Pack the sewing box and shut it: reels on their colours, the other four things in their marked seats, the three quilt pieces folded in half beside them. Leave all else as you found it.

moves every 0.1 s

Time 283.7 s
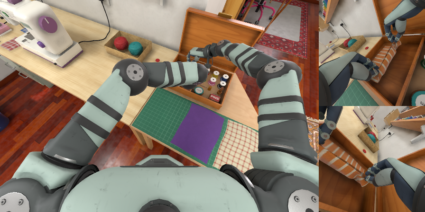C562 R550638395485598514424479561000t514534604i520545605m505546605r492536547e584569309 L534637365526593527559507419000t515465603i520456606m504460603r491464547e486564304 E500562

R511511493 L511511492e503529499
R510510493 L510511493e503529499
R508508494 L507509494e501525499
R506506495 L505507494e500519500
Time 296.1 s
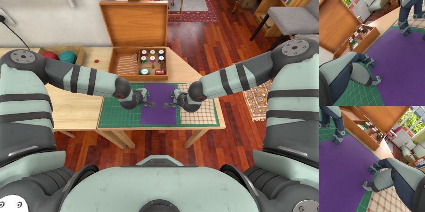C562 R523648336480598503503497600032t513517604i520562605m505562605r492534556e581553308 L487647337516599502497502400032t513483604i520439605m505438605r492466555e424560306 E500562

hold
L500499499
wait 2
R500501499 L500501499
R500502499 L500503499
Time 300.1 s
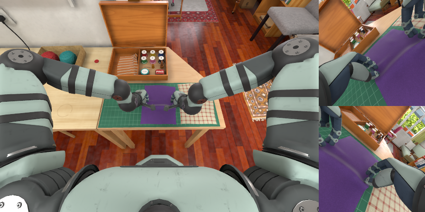C562 R523646333479598503503497600006t512530605i520548605m505549606r492534555e581552308 L487645335516599502497502400005t513470605i520452605m505452606r492466556e424559306 E500562

hold
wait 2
Rt500497500i500503500m500503500 Lt500503500i500497500m500497500
Rt500493500i500507500m500507500 L500500499t500506500i500493500m500493500
Rt500490500i500510500m500510500 Lt500509500i500490500m500490500
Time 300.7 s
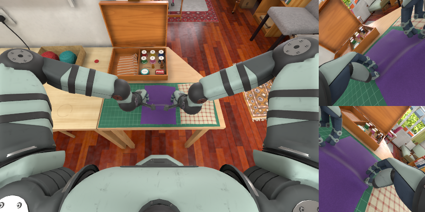C562 R523646333479598503503497600010t512528605i520551605m505551605r492534555e581552308 L487645335516599502497502400010t513472605i520450605m505449605r492466556e424559306 E500562

Rt500489499i500511500m500511500 Lt500511500i500489500m500489500
Rt500488499i500511500m500511500 Lt500511500i500489500m500489500
Rt500488500i500511500m500511500 Lt500512500i500489500m500489500
Rt500488500i500511500m500511500 Lt500512500i500489500m500489500
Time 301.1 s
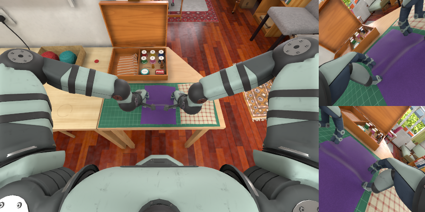C562 R523646333479598503503497600038t512514604i520565605m505565605r492534555e581552308 L487645335516599502497502400037t513485605i520436605m505435605r492466556e424559306 E500562

Rt500488500i500511500m500511500 Lt500512500i500489500m500489500
Rt500489500i500511500m500511500 Lt500512500i500489500m500489500
Li500491500m500492500
Li500495500
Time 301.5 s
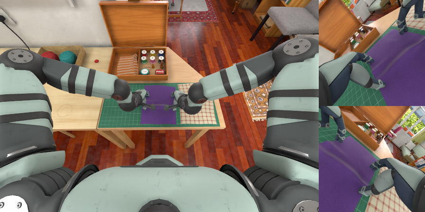C562 R523646333479598503503497600064t512501604i520578605m505578605r492534555e581552308 L487645335516599502497502400064t513499605i520422605m505422606r492466556e424559306 E500562

hold
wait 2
R500500500 L500499500
hold
R500499500 L500500500
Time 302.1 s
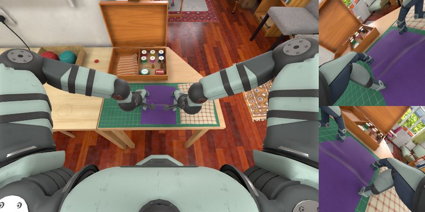C562 R523646333480598503503497600067t512499604i520579605m505579605r492534555e581552308 L487645335516599502497502400068t513501605i520421605m505421606r492466556e424559306 E500562

R500499500 L500500500
L500500501
R500500500
R500500501 L501500500
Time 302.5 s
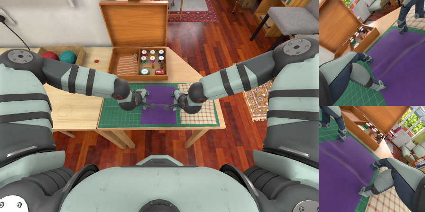C562 R523646334480598503503497600067t512499604i520579605m505579605r492534555e581552308 L487646336516599502497502400068t513501605i520421605m505421606r492466556e424559306 E500562

L501500500
R500499500 L500500501
R500499500
L500500500
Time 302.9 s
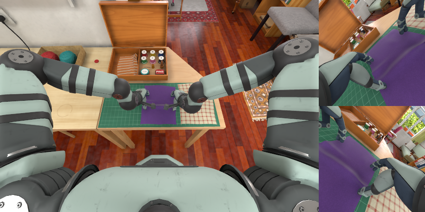C562 R523646334479598503503497600067t512499604i520579605m505579605r492534555e581552308 L487646336516599502497502400068t513501605i520421605m505421606r492466556e424559306 E500562

R500499500 L500500500
hold
L500499500
hold
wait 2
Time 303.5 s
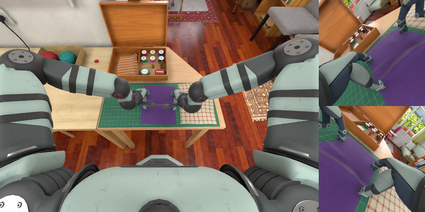C562 R523646334479598503503497600067t512499604i520579605m505579605r492534555e581552308 L487646337516599502497502400068t513501605i520421605m505421606r492466556e424559306 E500562

R500503500 L500502499
R499506500 L500505499
R499507499 L501506499
R500506499 L501506500
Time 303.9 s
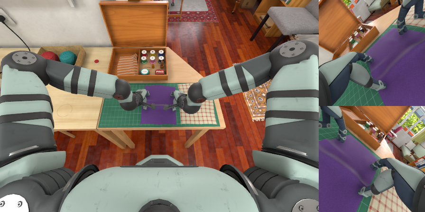C562 R523649335480598503503497600067t512499604i520579605m505579605r492534555e581554308 L487648337516599502497502400068t513501605i520421605m505421606r492466556e424561306 E500562

R500505499 L500505499
R500504499 L500503499
R500503499 L500503499
R500503499t501500500 L500503499
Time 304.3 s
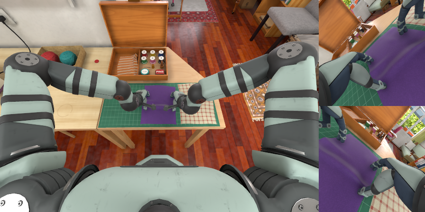C562 R523650335479598504503497600067t512499604i520579605m505579605r492534555e581555309 L487649337516599503497503400068t513501605i520421605m505421605r492466556e424562307 E500562

L500503499
hold
Rt501500500
hold
Rt500503500i499497500m500498500 Lt500499500i500501500m500502500
R500503498t500507500i499493500m500494500 L500503498t500496500i500505500m500505500
R500503497t500510500i500490500m500491500 L500503497t500492500i500508500m500509500
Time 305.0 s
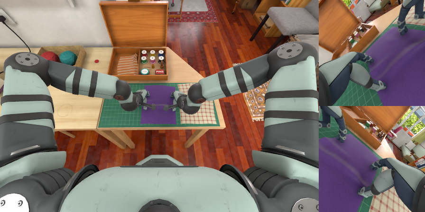C562 R523650335479598504503497600064t512500604i520574605m505579605r492534555e581555309 L487649337516599503497503400066t513501604i520424605m506421605r492466556e424562307 E500562

R500503496t500510501i500489501m500488501 L500503496500500501500t500488500i500510500m500512501
R500503497501500500500t500501500i500494500m500488500 L500503496t500487500i500510500
R500503497i500495500m499500500 L500503497500500500500t499500500i500504500m499512500
R500503496t500511500m500498499 L500504496t500503500i500505500m499499500
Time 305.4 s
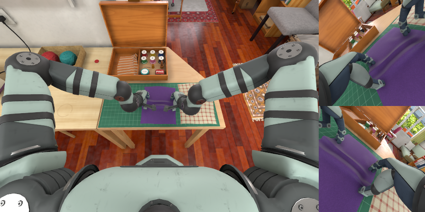C562 R523650335479598504503496600053t513503604i520565605m505571605r492534555e580555309 L487649337516599504497504400052t512496604i520433606m506429606r492466556e425562307 E500562

Rt501528497i499489498m500491498r500500498 Lt501485499i499506499m499506499r500500499
R500503497t503541491i498483496m500483496 L500504495t502469495i499514497m499513497r500500497
R500503498502501500500t503543488i498482495m499482496r500500497 L500504496500500500500t504458488i498518495m499521495
Rt503528489i499485496m499485496 L500503498501500500500t504459487i499517496m500520495
